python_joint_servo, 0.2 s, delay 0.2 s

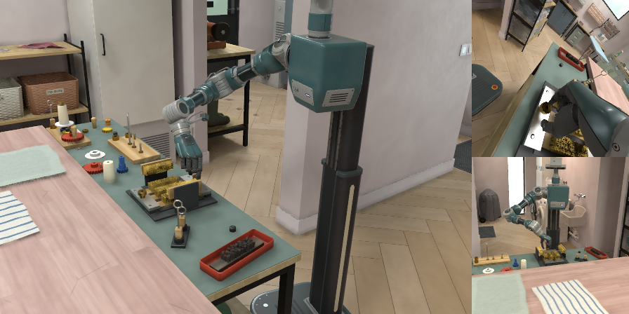R joints 42 49 -59 101 92 -67 -62, 440 -99 62, 1 1 -100, -14 99 1, 20, tips 14 24 124, 15 74 126, 7 44 73, -10 41 62, -21 39 58. Torso joints 810. Camera 839 1240 728, -35 -85 -40, -93 37 2
arm.servo_j([0.736, 0.854, -1.036, 1.759, 1.603, -1.163, -1.079])
arm.gripper.move(0.020)
arm.move_thumb(0.014, 0.024, 0.124)
arm.move_index(0.015, 0.074, 0.126)
arm.move_middle(0.007, 0.044, 0.073)
arm.move_ring(-0.010, 0.041, 0.062)
arm.move_little(-0.021, 0.039, 0.058)
torso.move(0.810)

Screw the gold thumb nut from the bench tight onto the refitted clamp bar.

arm.servo_j([0.714, 0.913, -1.008, 1.753, 1.646, -1.171, -1.146])
arm.gripper.move(0.017)
arm.move_index(0.015, 0.067, 0.125)
arm.move_ring(-0.010, 0.041, 0.064)
